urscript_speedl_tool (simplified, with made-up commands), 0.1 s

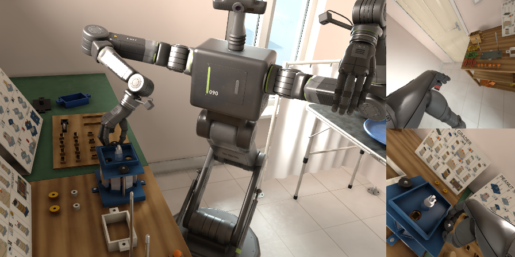R -217 683 1126, 0 100 0, -85 0 -53, 26, tips 15 25 125, 24 66 126, 6 67 125, -10 40 66, -22 39 60. L 388 339 840, 0 100 0, 40 0 91, 96, tips 15 12 123, 21 -106 124, 4 -106 125, -13 -107 122, -28 -104 102. Base. Camera 816, 4 47 88, 100 -8 0

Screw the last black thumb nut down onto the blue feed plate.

right: speedl(in_tool([0.000, 0.000, 0.000, 0.00, 0.00, 0.00]), a=5)
right: rq_move(231)
right: set_thumb([0.000, -0.043, -0.002])
right: set_index([0.000, -0.030, 0.000])
right: set_middle([0.000, 0.000, 0.000])
right: set_ring([0.000, 0.000, 0.000])
right: set_little([0.000, 0.000, 0.000])
left: speedl(in_tool([0.000, 0.000, 0.000, 0.00, 0.00, 0.00]), a=5)
left: rq_move(0)
left: set_thumb([0.000, 0.000, 0.000])
left: set_index([0.000, 0.000, 0.000])
left: set_middle([0.000, 0.000, 0.000])
left: set_ring([0.000, 0.000, 0.000])
left: set_little([0.000, 0.000, 0.000])
set_base([0.000, 0.000, 0.00])
